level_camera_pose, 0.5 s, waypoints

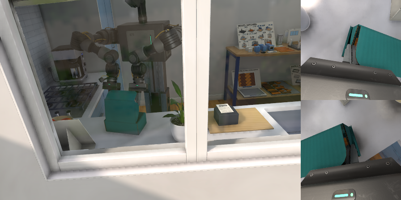R -312 599 1279, -15 92 -37, -90 2 43, 2. L -131 598 1218, -11 92 -38, -97 -2 23, 2. Base. Camera 779, -4 43 90, 100 9 0
R422650570485592463410502543002 L467650554489592462403498523002 B500500500

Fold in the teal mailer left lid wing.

R424656575478579443409505541000 L469656560482579442403495524000
